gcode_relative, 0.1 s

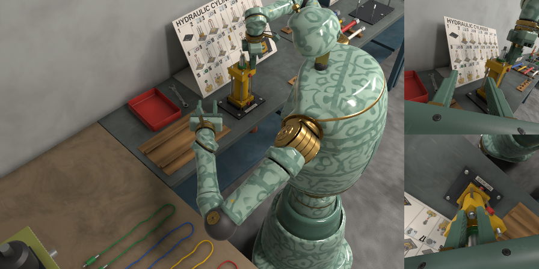R 367 -255 212, 0 0 -100, -46 89 0, 17. L 434 52 235, 35 -94 -3, -94 -35 0, 44. Base. Camera -29 1064 1271, 30 -61 -73, -92 -40 -4

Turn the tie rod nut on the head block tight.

T1 G91 G1 X0.4 Y-0.2 Z-0.5 A-0.1 B0.1 C12.7 S17.1
